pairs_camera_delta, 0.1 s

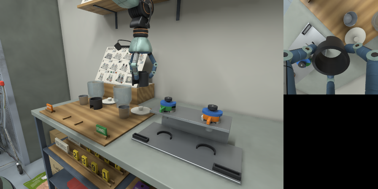R -6 -79 601, -1 96 26, 34 -24 91, 65, tips 0 -40 144, 35 20 144, -36 20 144. Base. Camera 311, 0 -96 -26

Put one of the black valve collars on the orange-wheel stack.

position x=+47 y=+5 z=-37 rotation rx=-0.2 ry=+0.2 rz=-0.1 grip=-15 thumb thumb_x=+0 thumb_y=+15 thumb_z=-4 index index_x=-21 index_y=-12 index_z=-6 middle middle_x=+20 middle_y=-12 middle_z=-6 | base forward=+0 left=+0 turn_left=+0.0
